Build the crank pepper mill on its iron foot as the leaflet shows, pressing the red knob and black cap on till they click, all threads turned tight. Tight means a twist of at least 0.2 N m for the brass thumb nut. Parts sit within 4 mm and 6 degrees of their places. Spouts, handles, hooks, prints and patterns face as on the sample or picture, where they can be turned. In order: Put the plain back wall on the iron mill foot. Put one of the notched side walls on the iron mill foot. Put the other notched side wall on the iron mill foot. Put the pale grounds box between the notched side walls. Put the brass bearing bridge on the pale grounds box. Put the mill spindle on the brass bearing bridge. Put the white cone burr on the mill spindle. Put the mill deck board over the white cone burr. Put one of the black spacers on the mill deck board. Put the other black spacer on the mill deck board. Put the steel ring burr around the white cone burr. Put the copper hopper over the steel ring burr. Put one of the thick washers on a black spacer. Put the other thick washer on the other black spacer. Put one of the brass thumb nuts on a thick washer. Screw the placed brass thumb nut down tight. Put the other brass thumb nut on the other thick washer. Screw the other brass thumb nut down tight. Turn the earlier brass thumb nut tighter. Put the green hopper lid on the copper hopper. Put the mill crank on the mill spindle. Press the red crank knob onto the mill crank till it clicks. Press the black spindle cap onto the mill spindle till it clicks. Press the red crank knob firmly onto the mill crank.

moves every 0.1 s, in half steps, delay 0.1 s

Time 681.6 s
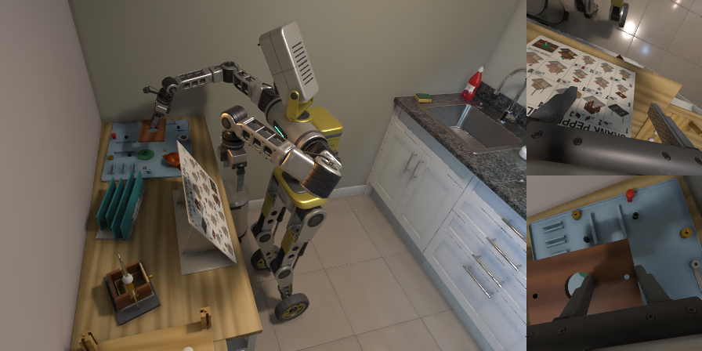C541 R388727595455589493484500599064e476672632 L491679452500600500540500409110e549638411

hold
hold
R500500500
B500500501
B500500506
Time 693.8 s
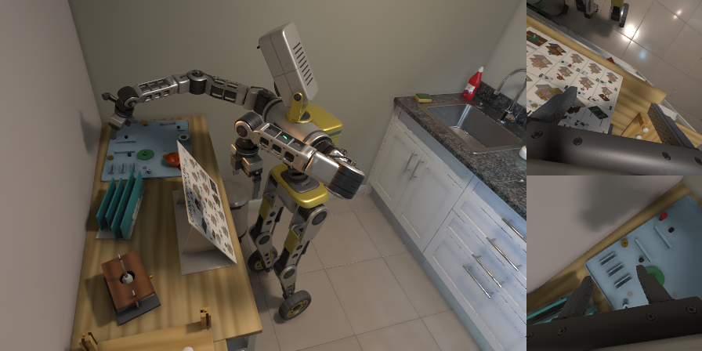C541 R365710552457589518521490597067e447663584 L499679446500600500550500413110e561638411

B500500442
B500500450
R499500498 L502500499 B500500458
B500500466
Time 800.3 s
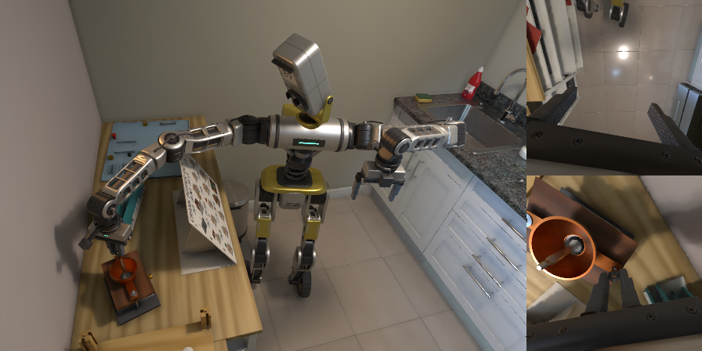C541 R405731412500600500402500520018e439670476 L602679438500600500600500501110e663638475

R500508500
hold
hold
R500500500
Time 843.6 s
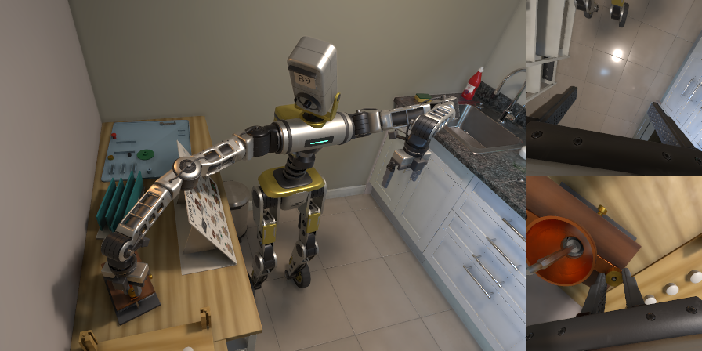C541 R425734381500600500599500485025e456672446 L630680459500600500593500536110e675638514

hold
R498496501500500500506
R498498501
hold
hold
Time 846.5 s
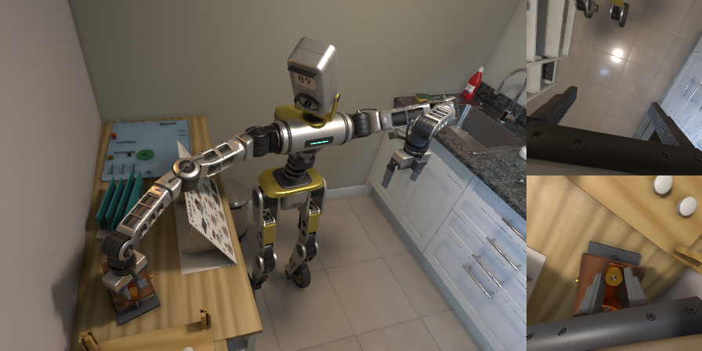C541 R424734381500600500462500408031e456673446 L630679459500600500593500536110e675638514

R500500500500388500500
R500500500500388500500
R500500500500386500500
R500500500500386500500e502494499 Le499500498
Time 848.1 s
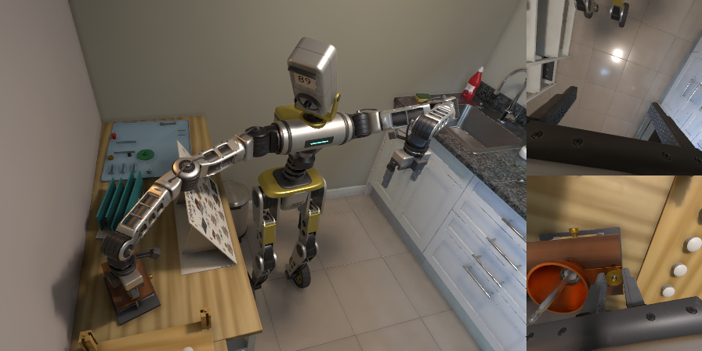C541 R425734381500600500558500419025e456673446 L630680459500600500593500536110e675638514

R500500500500612500500
R500500500500612500500
R500500500500614500500
R500500500500614500500
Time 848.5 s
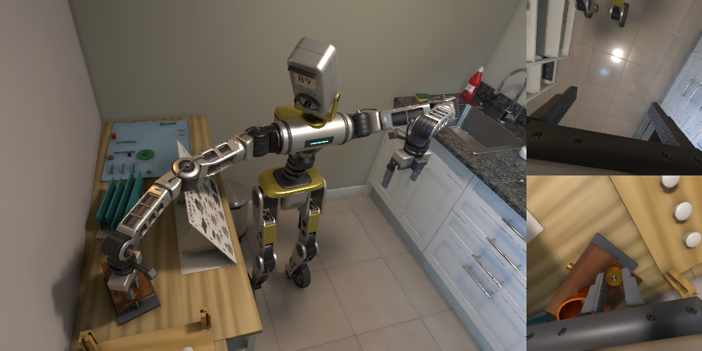C541 R424734381500600500480500402025e456673446 L630679459500600500593500536110e675638514

R500500500500614500500
R500500500500614500500
R499500498500612500500
R499500498500612500500
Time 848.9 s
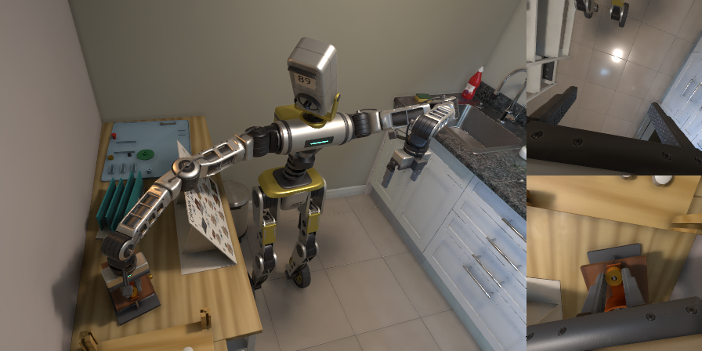C541 R425734381500600500414500449025e456673446 L630679459500600500593500536110e675638514

R499500498500614500500e502492499 Le500502500
R499500498500614500500
R499500498500614500500
R499500498500614500500
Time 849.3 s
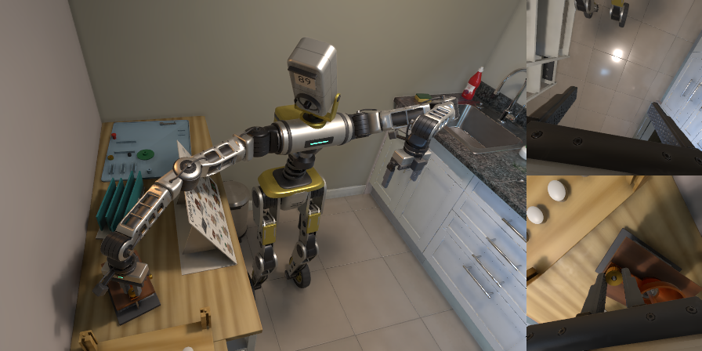C541 R425734381501600500404500529025e456672445 L630680459500600500593500536110e675638514

R497500499498614501500
R497500499499612503500
R497498499501612502500
R497498499500614500500
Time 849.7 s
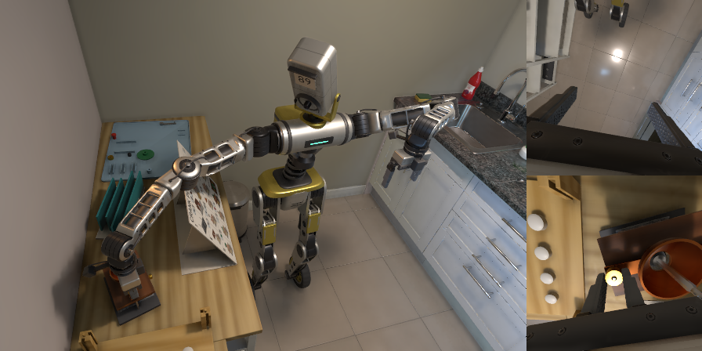C541 R425734381500600500456500590025e456672446 L630679459500600500593500536110e675638514

R497498499500614500500
R497498499500614500500
R497498499500614500500
R497498499501614502500
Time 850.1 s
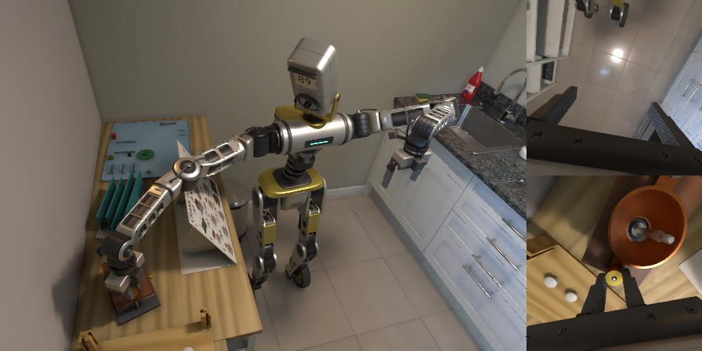C541 R425734381501600500537500593025e456672445 L630679459500600500593500536110e675638514

R498498501501614502500
R498498501500614500500
R498498501498614501500e498490501
R498498501500614500500
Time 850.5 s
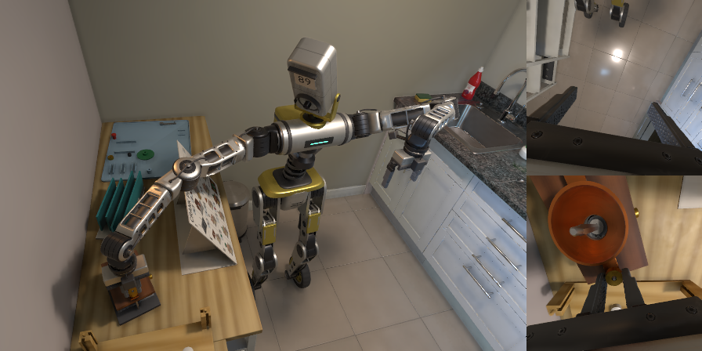C541 R425734381501600500594499535025e456672446 L630679459500600500593500536110e675638514

R498498501500588500500
R498498501500544500500
hold
hold
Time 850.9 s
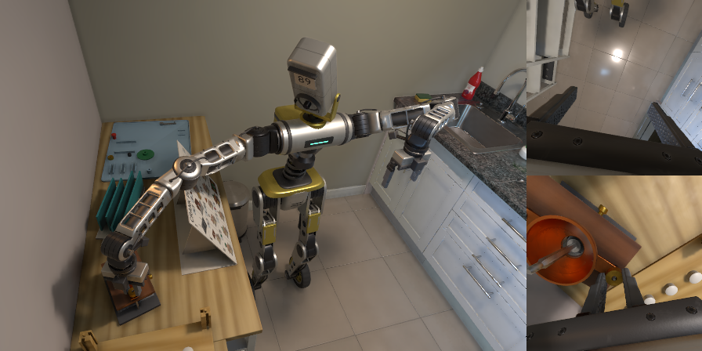C541 R425734381500600500599500485025e456671446 L630680459500600500593500536110e675638514

R498498501501500502506
R498500501
R500500500500500500500
hold
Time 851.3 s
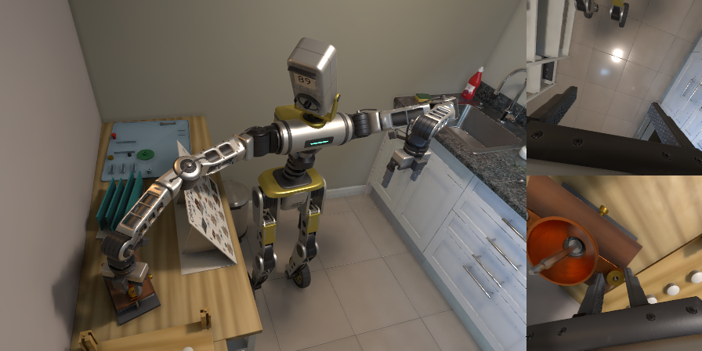C541 R424734382500600500599500485031e456671446 L630679459500600500593500536110e675638514

R502500499500492500500
R500500500500454500500
R500500500500412500500
R500502500500392500500
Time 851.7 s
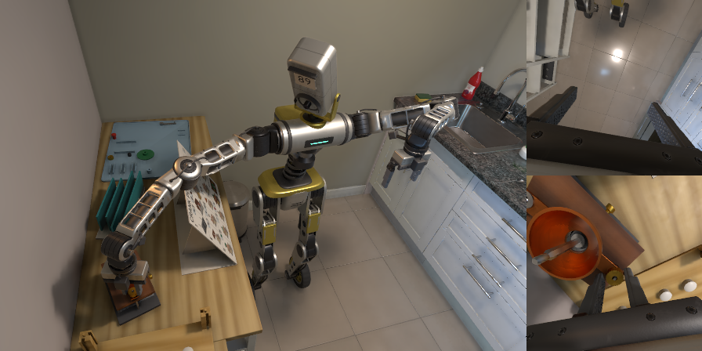C541 R424734381500600500600500507031e456671446 L630680459500600500593500536110e675638514

R500502500500388500500
R500500500500386500500
R500498500500386500500
R500500500500386500500
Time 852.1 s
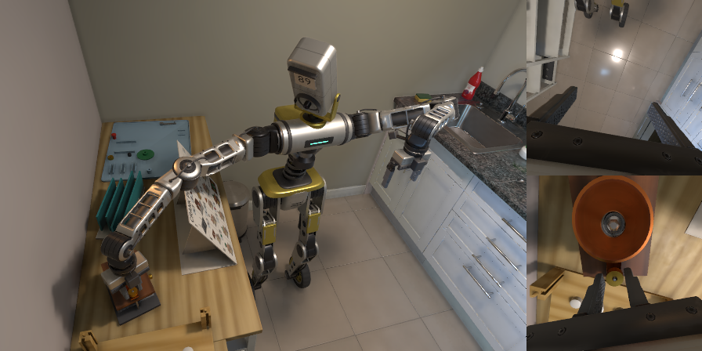C541 R424734381500600500562500578031e456672446 L630679459500600500593500536110e675638514

R498500501500388500500
R500500500500388500500
R500500500500386500500
R500500500500386500500
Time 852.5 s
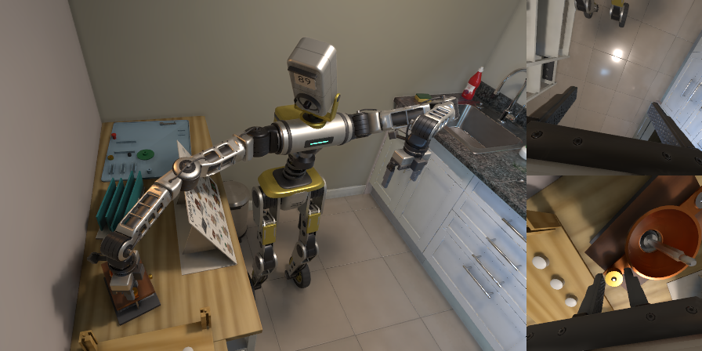C541 R424734381500600500485500599031e456672446 L630679459500600500593500536110e675638514

R500500500500388500500
R500500500500388500500
R500500500500386500500
R500500500500386500500
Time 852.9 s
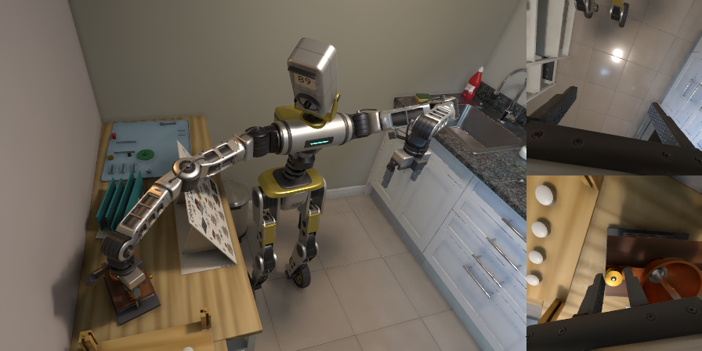C541 R424734381500600500417500556031e456673446 L630679459500600500593500536110e675638514

R500500500500386500500e500494500 Le501500502
R500500500500388500500
R501500497499388498500
R499500498499386498500
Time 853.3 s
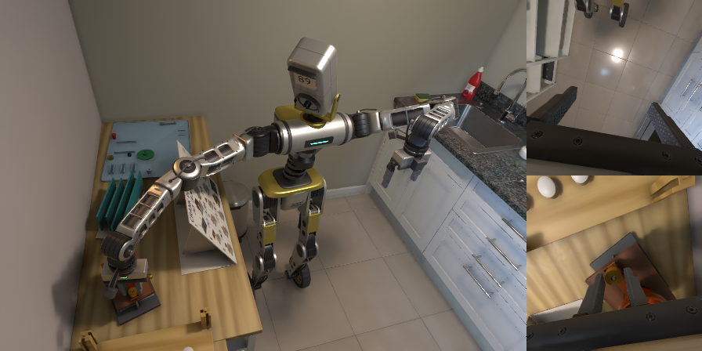C541 R424734381500600500403500476031e456672446 L630679459500600500593500536110e675638514

R500500500500386500500
R500500500500388500500
R500500500500388500500
R500500500500386500500
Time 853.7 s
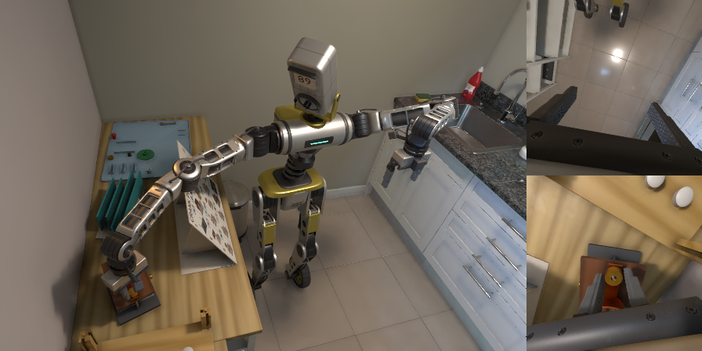C541 R424734381500600500452500412031e456673445 L630679459500600500593500536110e675638514

R501500502500386500500
R500500500500388500500
R500500500500388500500
R500500500500386500500
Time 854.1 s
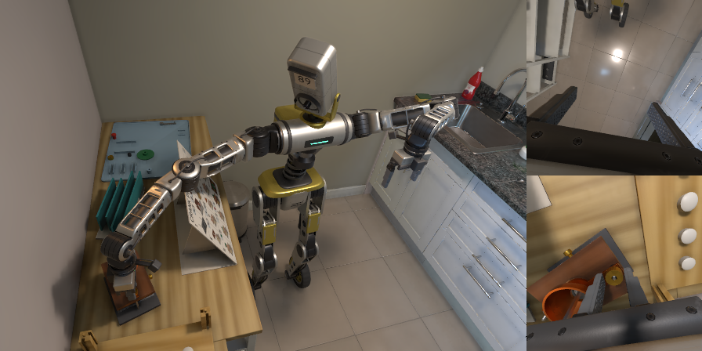C541 R424734381500600500532500405031e456673446 L630679459500600500593500536110e675638514

R500500500500394500500
R500500500500432500500
hold
hold
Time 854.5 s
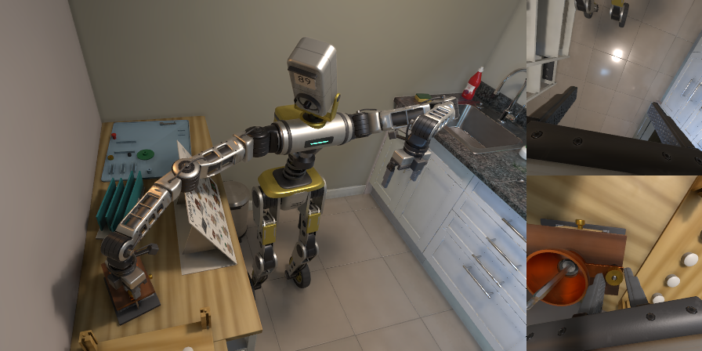C541 R424734381500600500581500441031e456674446 L630679459500600500593500536110e675638514

R500500500500500500491
hold
hold
hold
R498500501500508500500
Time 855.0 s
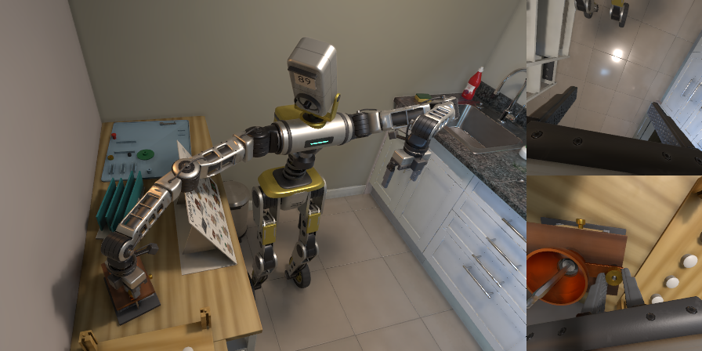C541 R424734381500600500581500441025e456674446 L630679459500600500593500536110e675638514

R498500501500546500500
R498500501500588500500e500492500 Le500500500
R500500500500610500500
R500500500500614500500
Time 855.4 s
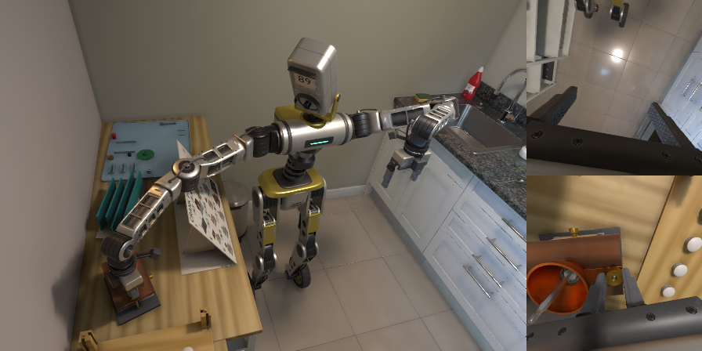C541 R424734381500600500558500419025e456673446 L630679459500600500593500536110e675638514

R500500500500614500500
R500500500500612500500
R500500500500612500500
R500500500500614500500
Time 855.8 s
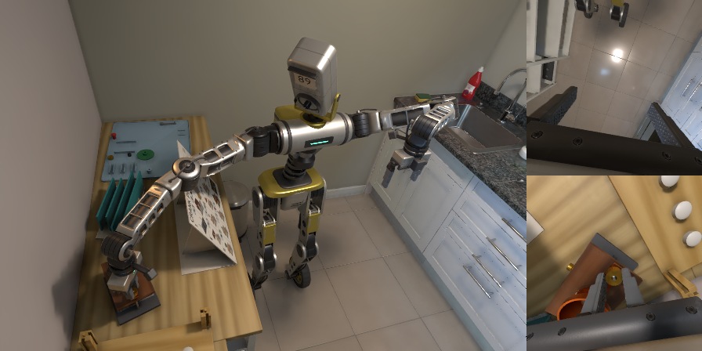C541 R424734381500600500479500402025e456673446 L630679459500600500593500536110e675638514

R500500500500614500500
R500500500500614500500
R499500498500614500500
R499500498500614500500
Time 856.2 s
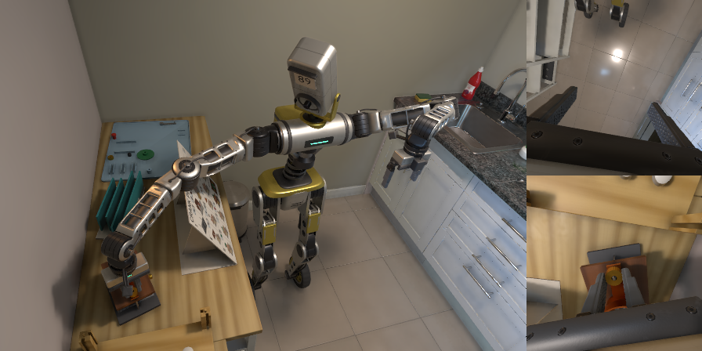C541 R425734381500600500414500450025e456673446 L630679459500600500593500536110e675638514

R499500498500612500500
R499500498500612500500
R499500498500614500500
R497500499500614500500e500492500 Le499500498
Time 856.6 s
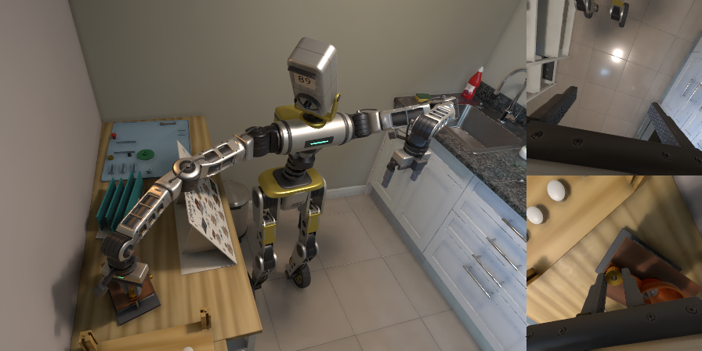C541 R425734381501600500404500529025e456673446 L630679459500600500593500536110e675638514

R497500499499614503500
R497500499501614502500
R497500499500614500500
R497500499500614500500
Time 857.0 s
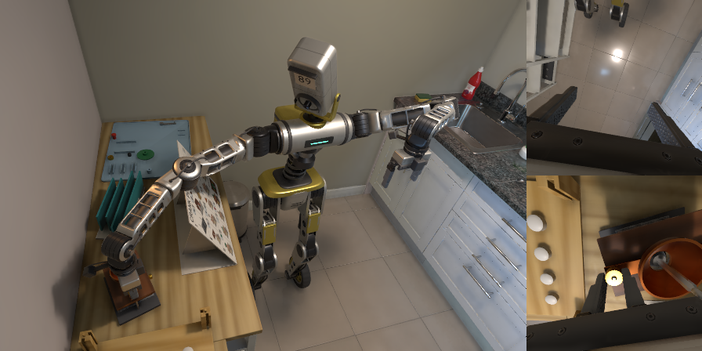C541 R425734381500600500457500590025e456672446 L630679459500600500593500536110e675638514

R497500499500614500500
R497500499501614502500
R497500499501614502500
R497500499501612502500
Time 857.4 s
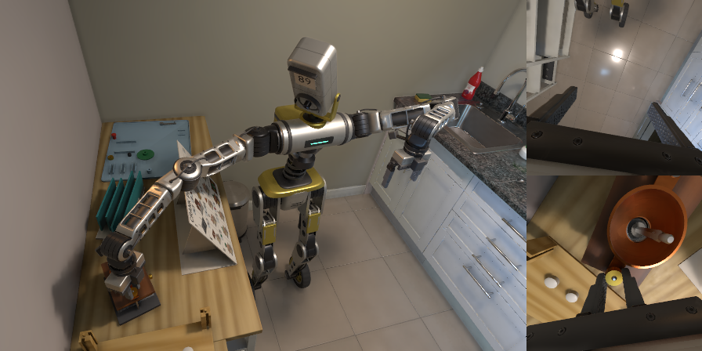C541 R425734381501600500538500593025e456672445 L630679459500600500593500536110e675638514

R498500501500612500500
R498500501498614501500
R498498501500614500500
R498498501500606500500
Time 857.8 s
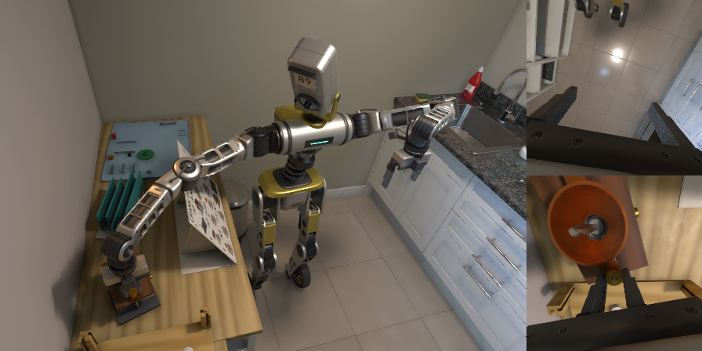C541 R425734381500600500594500535025e456672446 L630680459500600500593500536110e675638514

R498498501500568500500
R498498501500526500500
hold
hold
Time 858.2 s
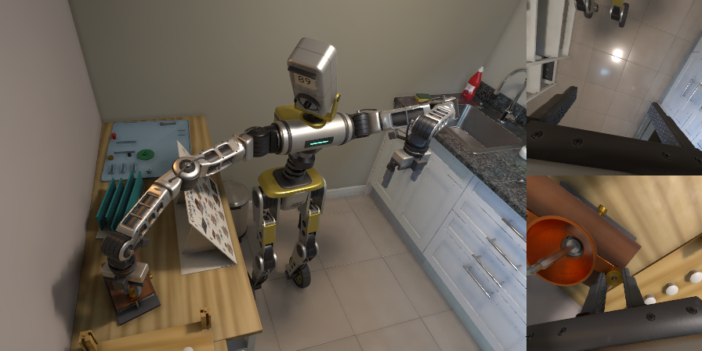C541 R425734381500600500599500485025e456672446 L630679459500600500593500536110e675638514

R498498501500500500511
hold
hold
hold
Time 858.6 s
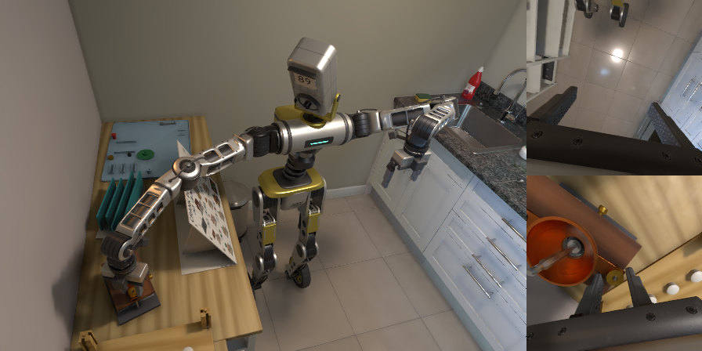C541 R424734381500600500599500484036e456672446 L630679459500600500593500536110e675638514

R502502499500492500500
R502502499500454500500
R500500500500412500500e505496497
R500500500500390500500
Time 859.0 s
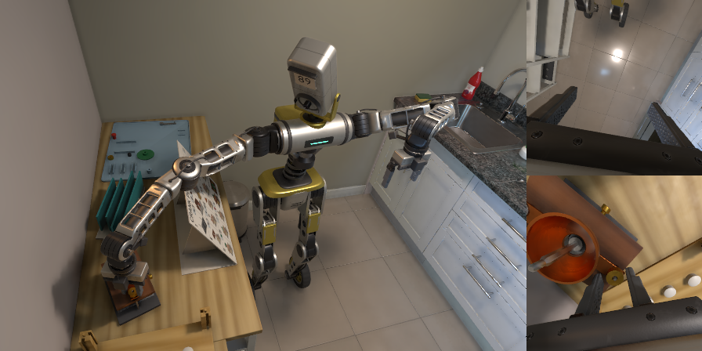C541 R424734381500600500600500498036e456672446 L630679459500600500593500536110e675638514

R502498499500386500500
R500500500501386502500
R500500500500386500500
R500502500500386500500
